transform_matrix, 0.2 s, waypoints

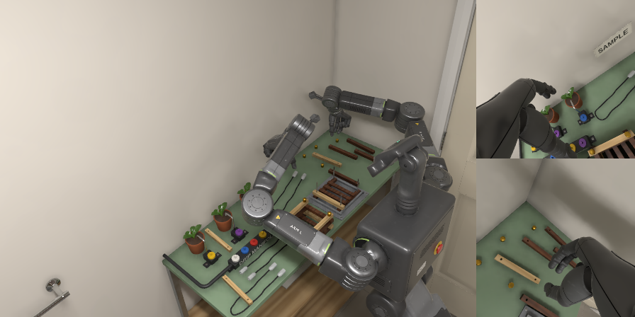R 540 -418 183, -2 22 -97, 6 -97 -22, 23, tips 15 28 124, 24 66 125, 6 66 125, -10 40 66, -21 39 60. L 484 -4 328, 0 0 -100, -100 0 0, 96, tips 15 12 123, 23 -106 124, 6 -106 125, -10 -40 66, -21 -39 60. Base. Camera -375 939 1391, 59 -51 -63, -71 -70 -10
right matrix: 0.998 0.059 -0.018 0.540 0.061 -0.973 0.222 -0.418 -0.005 -0.223 -0.975 0.183; gripper: 0.023; thumb: 0.015 0.028 0.124; index: 0.024 0.066 0.125; middle: 0.006 0.066 0.125; ring: -0.010 0.040 0.066; little: -0.021 0.039 0.060
left matrix: 0.000 -1.000 -0.001 0.484 -1.000 0.000 0.002 -0.004 -0.002 0.001 -1.000 0.328; gripper: 0.096; thumb: 0.015 0.012 0.123; index: 0.023 -0.106 0.124; middle: 0.006 -0.106 0.125; ring: -0.010 -0.040 0.066; little: -0.021 -0.039 0.060
base: 0.000 0.000 0.000

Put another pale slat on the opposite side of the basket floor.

right matrix: 0.998 0.060 -0.011 0.567 0.061 -0.972 0.226 -0.417 0.003 -0.226 -0.974 0.150; gripper: 0.029; thumb: 0.015 0.025 0.124; index: 0.024 0.069 0.125; middle: 0.006 0.068 0.125; little: -0.022 0.039 0.059
left matrix: 0.000 -1.000 -0.002 0.485 -1.000 0.000 0.001 -0.004 -0.001 0.002 -1.000 0.328
